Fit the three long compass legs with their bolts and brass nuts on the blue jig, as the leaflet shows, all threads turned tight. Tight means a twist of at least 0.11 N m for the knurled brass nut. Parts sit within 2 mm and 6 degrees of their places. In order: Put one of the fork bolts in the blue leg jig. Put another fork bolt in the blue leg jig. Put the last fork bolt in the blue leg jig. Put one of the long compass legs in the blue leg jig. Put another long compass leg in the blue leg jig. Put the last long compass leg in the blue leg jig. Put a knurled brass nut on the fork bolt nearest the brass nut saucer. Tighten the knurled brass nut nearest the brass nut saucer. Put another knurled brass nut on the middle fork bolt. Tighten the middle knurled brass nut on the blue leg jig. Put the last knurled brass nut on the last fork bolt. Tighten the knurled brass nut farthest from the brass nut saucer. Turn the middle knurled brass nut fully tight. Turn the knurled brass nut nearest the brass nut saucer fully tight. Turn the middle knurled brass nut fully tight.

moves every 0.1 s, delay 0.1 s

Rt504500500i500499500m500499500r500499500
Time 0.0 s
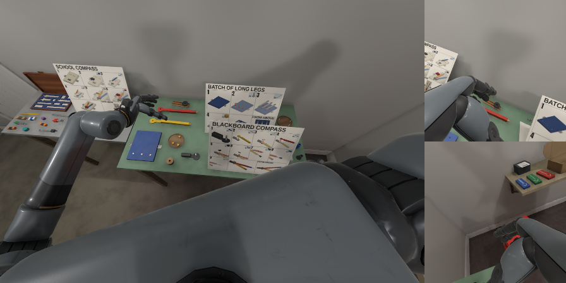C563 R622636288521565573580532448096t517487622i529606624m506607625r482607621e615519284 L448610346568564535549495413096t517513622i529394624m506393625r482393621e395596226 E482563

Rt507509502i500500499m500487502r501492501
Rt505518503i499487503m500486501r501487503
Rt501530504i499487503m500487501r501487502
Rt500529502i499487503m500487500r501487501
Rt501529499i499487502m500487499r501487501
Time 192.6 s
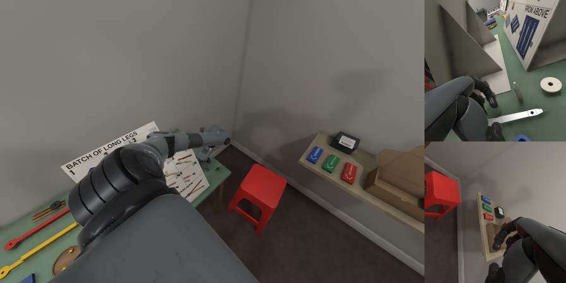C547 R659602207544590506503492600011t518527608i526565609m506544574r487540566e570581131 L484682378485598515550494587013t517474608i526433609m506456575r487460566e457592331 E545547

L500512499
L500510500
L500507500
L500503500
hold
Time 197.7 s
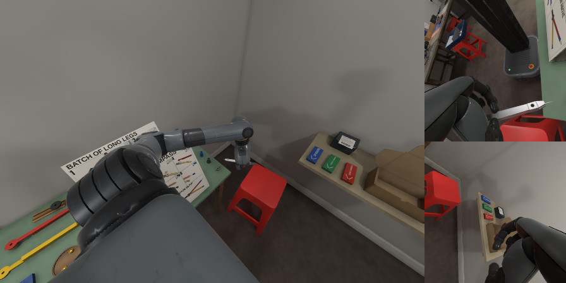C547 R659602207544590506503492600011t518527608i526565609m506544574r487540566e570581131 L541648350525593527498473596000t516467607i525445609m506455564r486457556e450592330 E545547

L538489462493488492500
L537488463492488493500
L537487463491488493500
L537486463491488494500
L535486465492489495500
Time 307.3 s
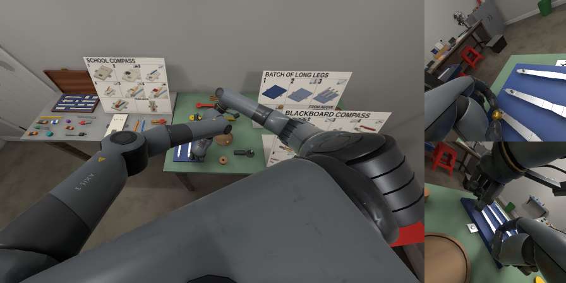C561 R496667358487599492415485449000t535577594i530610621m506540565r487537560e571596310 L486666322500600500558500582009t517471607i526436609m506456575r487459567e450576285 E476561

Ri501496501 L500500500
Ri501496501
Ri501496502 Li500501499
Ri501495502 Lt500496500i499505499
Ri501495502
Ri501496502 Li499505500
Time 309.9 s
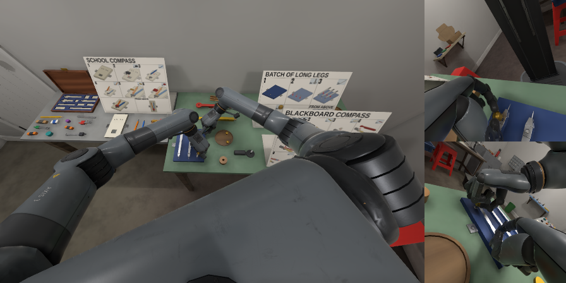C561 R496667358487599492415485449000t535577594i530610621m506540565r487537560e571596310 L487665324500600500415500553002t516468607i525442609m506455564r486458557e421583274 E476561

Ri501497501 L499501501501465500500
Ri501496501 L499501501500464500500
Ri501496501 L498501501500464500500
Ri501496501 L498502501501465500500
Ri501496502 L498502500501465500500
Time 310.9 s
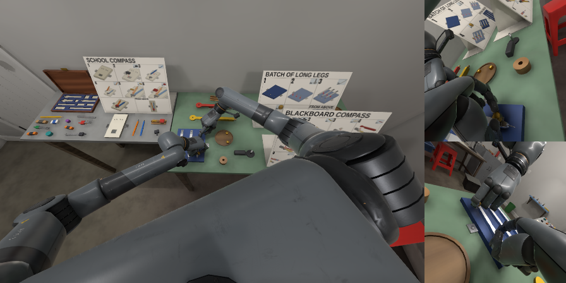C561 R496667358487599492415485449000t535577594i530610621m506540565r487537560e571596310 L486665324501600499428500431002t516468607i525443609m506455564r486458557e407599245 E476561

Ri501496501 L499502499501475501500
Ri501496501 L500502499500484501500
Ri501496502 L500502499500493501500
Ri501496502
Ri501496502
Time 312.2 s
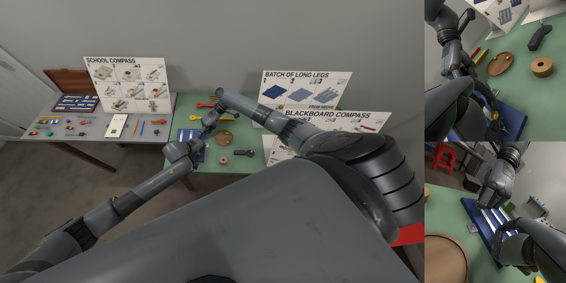C561 R496667358487599492415485449000t535577594i530610621m506540565r487537560e571596310 L485665324500600500448500415005t515470607i525440609m506455564r486458557e413606237 E476561

Ri501496501 Lt501501500i500497500m500501505r500501504
Ri501496502 L500499501500508500500m500501507r500501505
Ri501496502 L501498501500520500500t501499500m500501507r500501505
Ri501496502 L502498501500531500500t501499500m500500506r500501505
Ri501496501 L502499501499540500500r500501505
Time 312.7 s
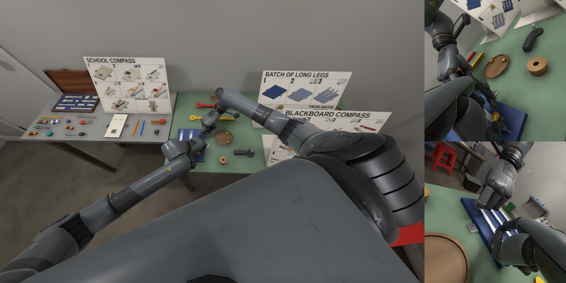C561 R496667358487599492415485449000t535577594i530610621m506540565r487537560e571596310 L485665324500600500432500426009t516472607i525436609m506457571r487459562e407599245 E476561

Ri501496501 L501500501499545499500t501500500
Ri501496501 L500500501499546499500m500500501e500459549
Ri501496501 L501500501499547500500
Ri501496502 L503499499499550500500
Ri501496502 L503498498499552499500
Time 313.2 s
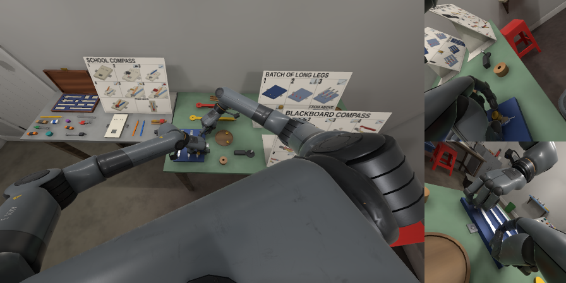C561 R496667358487599492415485449000t535577594i530610620m506540565r487537560e571596310 L486666324499600501400499501009t517471607i525436609m506457574r487460567e409582268 E476561

Ri501496502 L503498498498554499500
Ri501496501 L502499498498554500500
Ri501496501 L502499497499554500500
Ri501496501 L501500497499554500500
Ri501496502 L500500498499554501500e551491516
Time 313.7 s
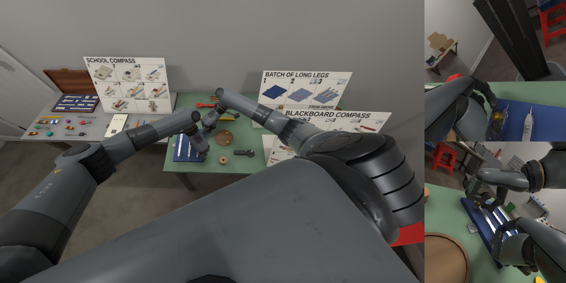C561 R496667358487599492415485449000t535577594i530610620m506540565r487537560e571596310 L487665323501600501446500584009t517471607i525436609m506457574r487460567e434580281 E476561

Ri501496502 L500499498499554501500
Ri501496502 L499500498500554501500
Ri501496501 L499501498500552501500e525493504
Ri501496501 L499500499500544501500
Ri501496501 L499500499500533501500
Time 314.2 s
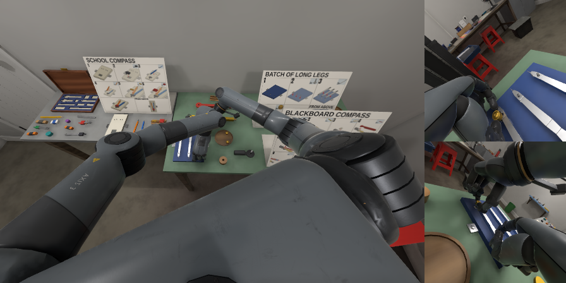C561 R496667358487599492415485449000t535577594i530610621m506540565r487537560e571596310 L486665322500600500539500592009t517471607i525436609m506457574r487460567e449576285 E476561

Ri501496502 L499501499500518501500
Ri501496502
Ri501496502 L500500500500501500500
Ri501496501
Ri501496501
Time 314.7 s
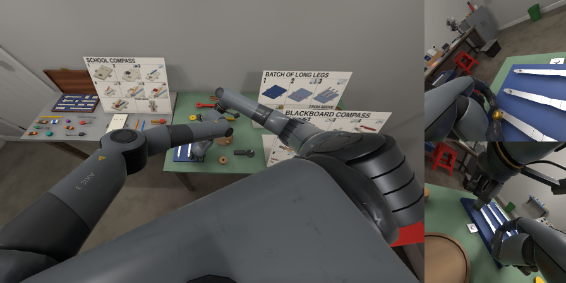C561 R496667358487599492415485449000t535577594i530610621m506540565r487537560e571596310 L486665321500600500559500580009t517471607i525436609m506457574r487460567e450575285 E476561

Ri501496501 Lt500498500i500503500
Ri501496501 Lt500495500i500505500
Ri501496501 Li500505500
Ri501496502 Li500505500
Ri501496502 Lt500502500i500501500
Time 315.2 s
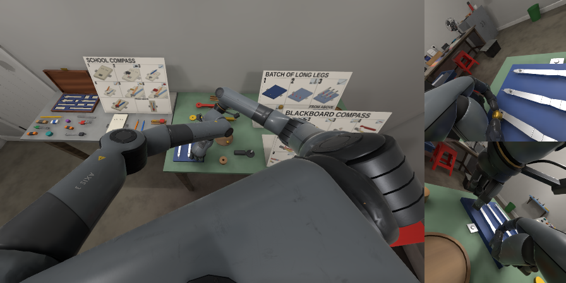C561 R496667358487599492415485449000t535577594i530610620m506540565r487537560e571596310 L486665321500600500559500580003t517468608i525441610m506457574r487460567e450575285 E476561

Ri501496502 Lt501500499i500503498r500500499
Ri501496501 Lt501496498i500505497m500500497r500500497
Ri501496501 Lt501496498i500504497
Ri501496501 L500500501500499500500t500497499i500503499m500500497r500500497
Ri501496502 L500500501500492500500m500500497r500500497
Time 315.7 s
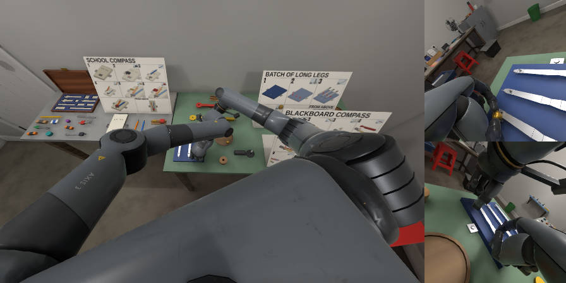C561 R496667358487599492415485449000t535577594i530610620m506540565r487537560e571596310 L486665321500600500559500581002t517468607i525442608m506456571r487460563e450575285 E476561

Ri501496502 L501500501500483500500m500500497r500500497
Ri501496502 L501501501500474500500m500500497
Ri501496501 L501501501500468500500r500499498
Ri501496501 L500500502500465500500
Ri501496501 L500500502500465500500t502497499i500504498m500499498
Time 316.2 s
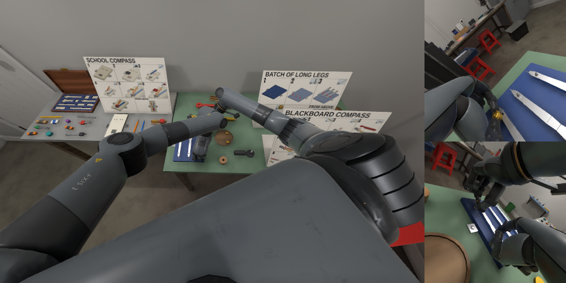C561 R496667358487599492415485449000t535577594i530610621m506540565r487537560e571596310 L487665322500600500521500598002t517468607i525442609m506456568r487459560e449577284 E476561

Ri501496501 L500500502500465500500t502496499r500499499
Ri501496501 L500501501500464499500i500505498m500499498r500499498
Ri501496502 L500501502500464499500t501495498m500500498
Ri501495502 L499501502500465499500t501494498i499506497m500500498r500499498e469505491
Ri501495502 L499501501500465500500t502493498
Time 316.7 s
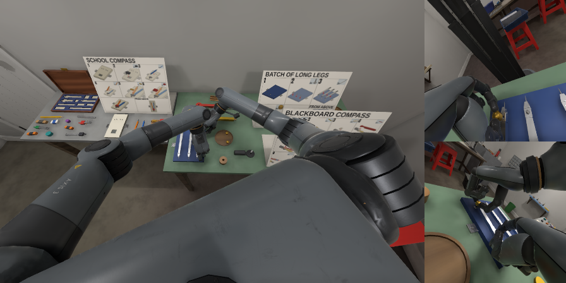C561 R496667358487599492415485449000t535577594i530610620m506540565r487537560e571596310 L487665323500600500455500589003t517468607i525443609m506455565r487458558e437581281 E476561

Ri501495502 L499500501500465500500
Ri501496502 L499500501500465499500
Ri501496502 L499501501500464499500
Ri501495501 L499501501501464500500e468504480
Ri501496501 L499501500501465500500
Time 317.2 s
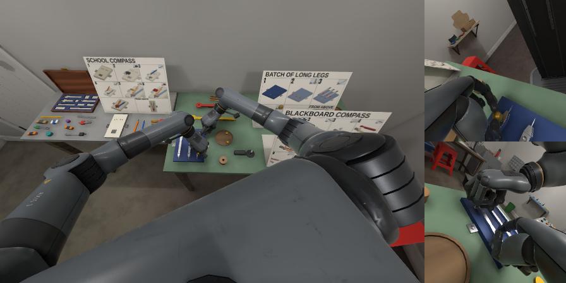C561 R496667358487599492415485449000t535577594i529610621m506540565r487537560e571596310 L487665324499600500407499536002t516468608i525443609m506455564r486457557e416584271 E476561

Ri501496501 L499501500501465499500
Ri501496501 L499501500500465500500
Ri501496501 L498501500500465500500
Ri501496501 L499501499501465500500
Ri501496502 L499501499501465500500
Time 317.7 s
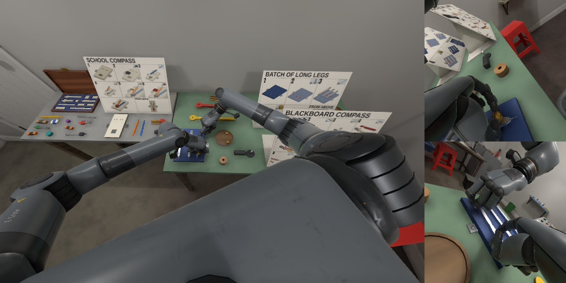C561 R496667358487599492415485449000t535577594i530610620m506540565r487537560e571596310 L486665324500600499403499478002t516468608i525442609m506455564r486457557e406586261 E476561

Ri501495502 L499501499501465500500
Ri501495502 L499501499501464500500
Ri501496502 L500501499501465500500
Ri501496502 L500501499501471501500
Ri501496502 L500501499501479501500
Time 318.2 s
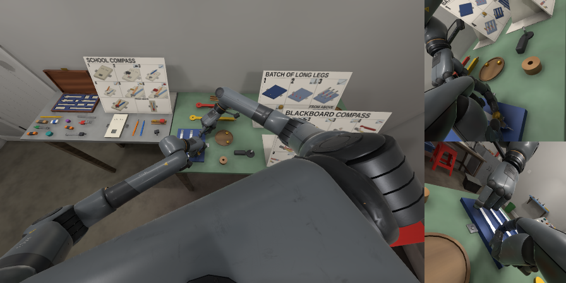C561 R496667358487599492415485449000t535577594i529610621m506540565r487537560e571596310 L485665325501600499439500420002t516468608i525442609m506455564r486457557e410603240 E476561

Ri501496501 L501501499501489501500
Ri501497501 L501501499501496501500
Ri501497501
Ri501496501
Ri501496501 Lt502495498i500505498
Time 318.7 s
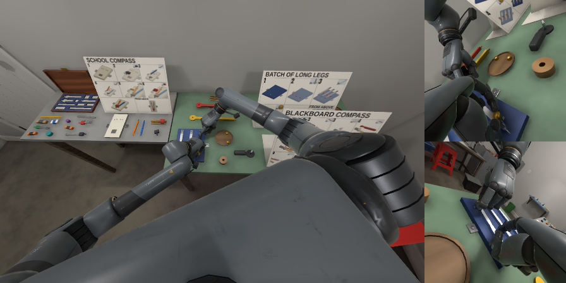C561 R496667358487599492415485449000t535577594i530610621m506540565r487537560e571596310 L485665324500600500448500414002t516468608i525442609m506455564r486457557e413606237 E476561

Ri501496501 Lt501498499i500502499
Ri501496501 Lt500501500i500499500
Ri501496502 L501501500t500502500
Ri501496502 Lt500502500i500498500
Ri501496502 Lt500503500i500497500
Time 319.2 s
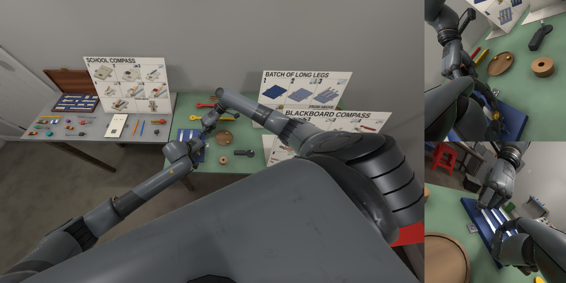C561 R496667358487599492415485449000t535577594i530610620m506540565r487537560e571596310 L485665324500600500448500414005t516469608i525441609m506455564r486457557e413606237 E476561

Ri501496501 Lt500504501i500496500
Ri501496501 Lt500503500
Ri501496501 L500500500500502500500t501500500i500497500m500501504r500502504
Ri501496502 L501499501500512500500m500501507r500502506
Ri501496502 L501498501500525500500i500499500m500501507r500502507
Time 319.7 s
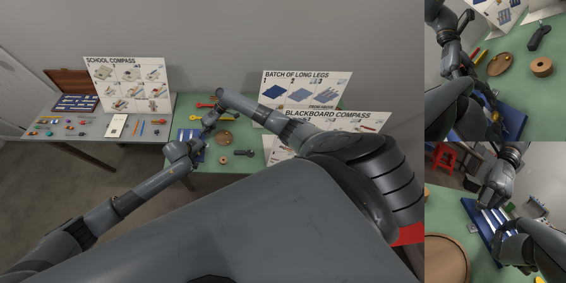C561 R496667358487599492415485449000t535577594i530610620m506540565r487537560e571596310 L485665324500600500445500416010t516472608i525436609m506456566r487458559e413606237 E476561

Ri501496502 L501498501500536500500t501499500m500500506r500501505
Ri501496501 L502499501499543499500m500500504r500500504
Ri501496501 L501500501499546499500e492456551
Ri501496501 L500500501499546500500
Ri501496501 L502499500499548500500
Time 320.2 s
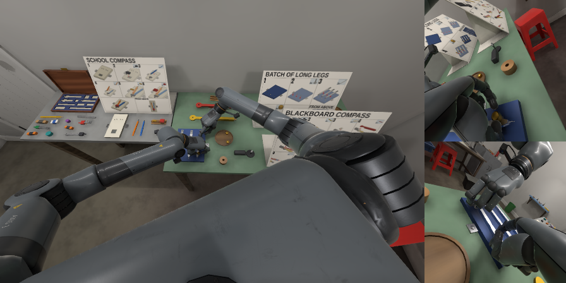C561 R496667358487599492415485449000t535577594i530610620m506540565r487537560e571596310 L486665324499600501402499482009t517471608i526436609m506457574r487459566e405584262 E476561

Ri501496501 L503498499499551499500
Ri501496502 L503498498498553499500m500500501
Ri501496502 L503499498498554500500
Ri501496502 L502499498499554500500
Ri501496501 L502499498499554500500
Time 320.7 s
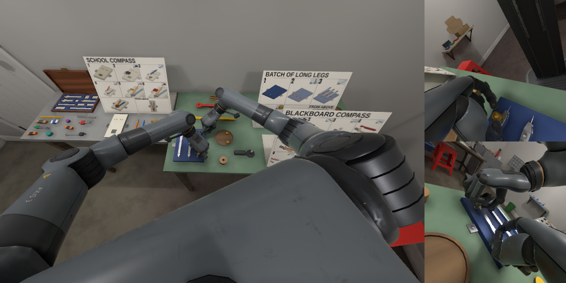C561 R496667358487599492415485449000t535577594i530610621m506540565r487537560e571596310 L487665323500600501429499571008t517471608i526436609m506457575r487459566e425581278 E476561

Ri501496501 L501500497499554500500
Ri501496502 L500500497499554501500e548490513
Ri501496502 L499499498500554501500
Ri501496502 L499500499500554501500
Ri501496501 L498501499500549501500
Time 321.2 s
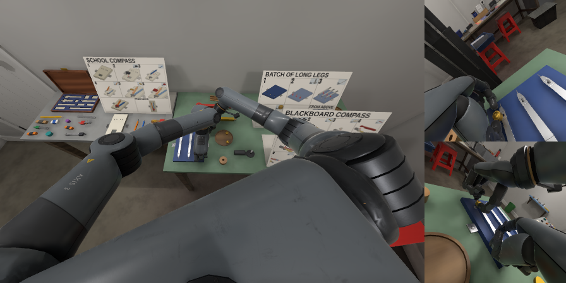C561 R496667358487599492415485449000t535577594i530610621m506540565r487537560e571596310 L486665322501600500521499598008t517471608i526436609m506457575r487459566e447577284 E476561

Ri501496501 L498500499500540501500
Ri501496501 L498500499500527501500
Ri501496501 L500500499500513501500
Ri501496502
Ri501496502 L500501500
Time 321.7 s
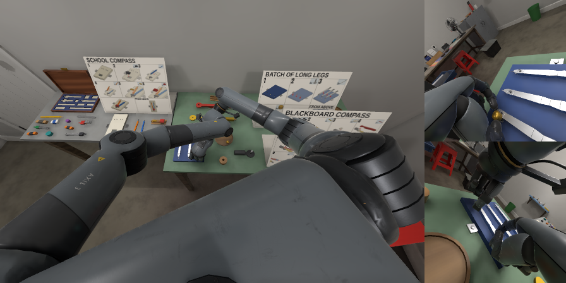C561 R496667358487599492415485449000t535577594i530610620m506540565r487537560e571596310 L486665321500600500560500580008t517471608i526436609m506457575r487459566e449576285 E476561

Ri501496502
Ri501496501 Lt500496500i500505500
Ri501496501
Ri501496501 Li500505500
Ri501496501 Lt500503500i500505500
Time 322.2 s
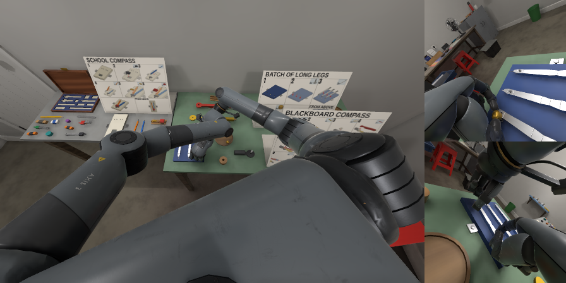C561 R496667358487599492415485449000t535577594i530610620m506540565r487537560e571596310 L486665322500600500559500581003t517468608i525440609m506457575r487459566e450576285 E476561

Ri501496501 Lt500501499i500501499
Ri501496502 Lt501497498i500503498m500500498r500500499
Ri501495502 Li500503497m500500497r500500497
Ri501496502 Lt500498500i500502499m500500497
Ri501496502 L500500501500496500500t500498500i500503499m500500497r500500497
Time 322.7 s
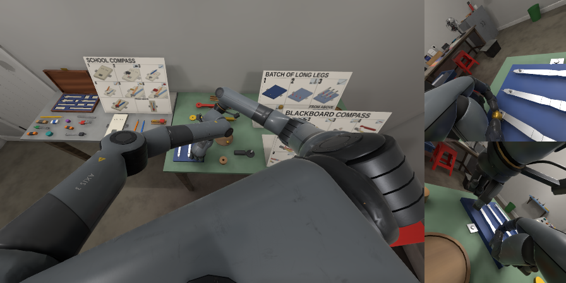C561 R496667358487599492415485449000t535577594i530610621m506540565r487537560e571596310 L486665321500600500559500581003t517469607i525442608m506457572r487459564e450576285 E476561

Ri501496502 L500500501500489500500m500500497r500500497
Ri501496501 L501500501500480500500t501497499m500500497
Ri501497501 L501500501500471500500i500503499m500500497r500499497
Ri501497501 L501501501500466500500t501497499
Ri501496501 L500501502500465500500t501496499i500504499m500499498
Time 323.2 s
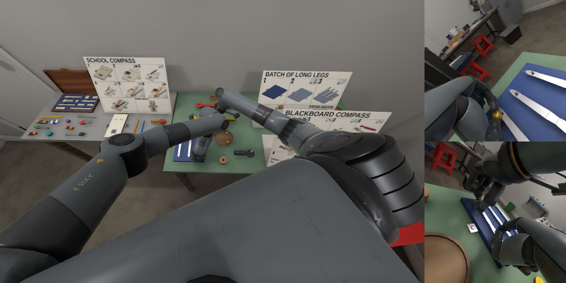C561 R496667358487599492415485449000t535577594i530611621m506540565r487537560e571596310 L487665322499600500522500598002t517468607i525442609m506457568r487458560e448578283 E476561

Ri501495501 L499500502500465499500i500504498m500499498r500500499e480502498
Ri501495501 L500500502500465499500t501495499i499505498m500499498r500499498
Ri501496501 L499500502500464500500t502495498m500500498
Ri501495502 L499500502500464500500t502494498i500506497m500500498r500499498
Ri501494502 L499500502500465499500
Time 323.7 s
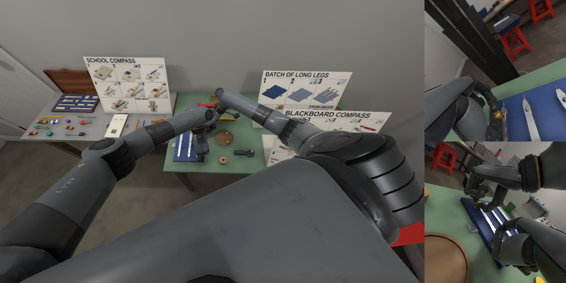C561 R496667358487599492415485449000t535577594i530610620m506540565r487537560e571596310 L487665323499600500457500590002t516468607i525443609m506456565r486457557e435581281 E476561

Ri501494502 L499501501500465499500t502493497i499507496e466505487
Ri501495502 L499501501500464500500
Ri501495502 L499501501500464500500
Ri501495502 L499501501501465499500
Ri501495502 L499500501501465499500
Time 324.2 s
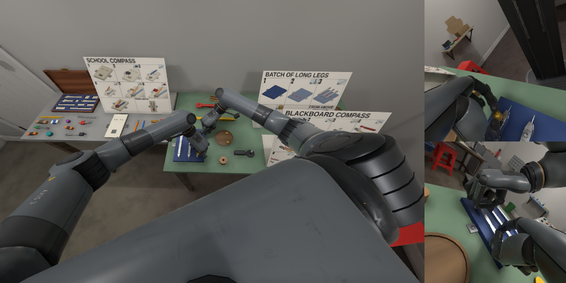C561 R496667358487599492415485449000t535577594i530610620m506540565r487537560e571596310 L487665324500600500410500544002t516468607i525443609m506455564r486457557e418585272 E476561

Ri501495502 L498500500501464500500e470503478
Ri501495502 L498501500501464500500
Ri501495502 L498501500501465500500
Ri501495502 L498501500501465500500
Ri501495502 L499501500501465500500
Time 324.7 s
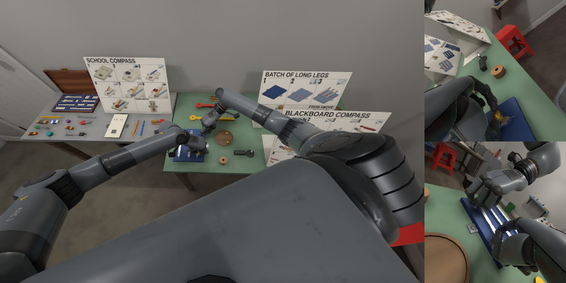C561 R496667358487599492415485449000t535577594i529610621m506540565r487537560e571596310 L486665324499600500401499486002t516468607i525443609m506455564r486457557e407586262 E476561

Ri501495502 L499501499501465500500
Ri501496502 L499501499501465500500
Ri501496502 L499501499501464500500
Ri501496501 L499501498501467500500
Ri501497501 L500501498501474500500
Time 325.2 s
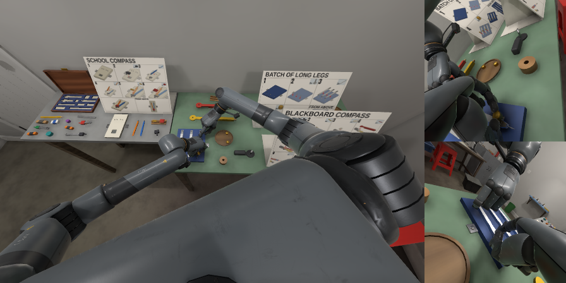C561 R496667358487599492415485449000t535577594i529610621m506540565r487537560e571596310 L485665325501600499435500424002t516467607i525443609m506455564r486457557e409602241 E476561

Ri501497501 L500501499501482501500
Ri501496501
Ri501496501
Ri501496501
Ri501496501
Ri501496501 L501501499500500500500t502496498i500504498
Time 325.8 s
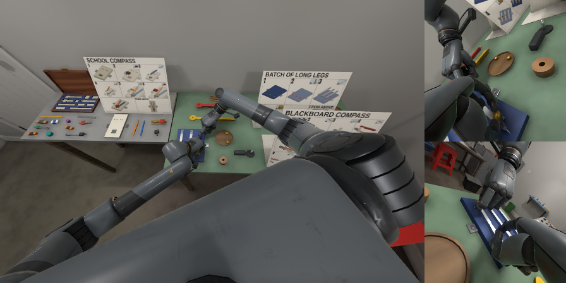C561 R496667358487599492415485449000t535577594i530610621m506540565r487537560e571596310 L485665325500600500448500415002t516468607i525443609m506455564r486457557e413606237 E476561

Ri501496501 Lt500499500i500501500
Ri501496502 Lt500501500i500499500
Ri501495502 Lt500502500i500498500
Ri501495502 Lt500502500i500498500
Ri501496502 Lt500503500i500497500
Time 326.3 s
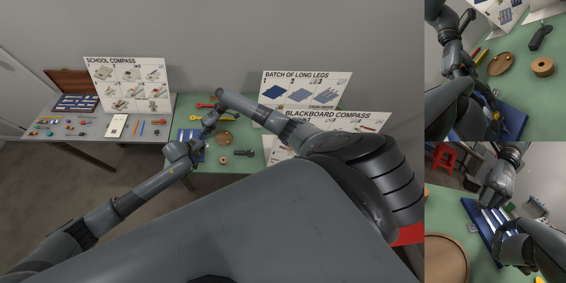C561 R496667358487599492415485449000t535577594i530610621m506540565r487537560e571596310 L485665324500600500448500415005t515469607i525441609m506455564r486457557e413606236 E476561

Ri501496502 Lt500504500i500496500
Ri501496502 Lt501502500i500496500m500500502r500501502
Ri501496501 Lt501500500m500501505r500501505
Ri501497501 Lt501499500m500501507r500502506
Ri501497501 L500499501500506500500t501499500m500501507r500502506
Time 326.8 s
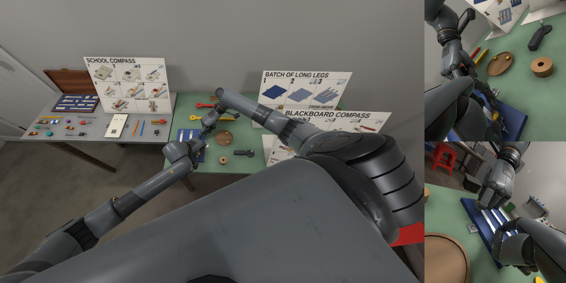C561 R496667358487599492415485449000t535577594i530610621m506540565r487537560e571596310 L485665324500600500448500415009t516472607i525436609m506456568r487458560e413606236 E476561

Ri501496501 L501498501500517500500m500500505r500501505
Ri501496501 L501498501500529500500m500499503
Ri501496501 L502499501499539500500m500499502r500500502
Ri501496501 L501500501499544500500e484456551
Ri501496501 L501500501499546500500
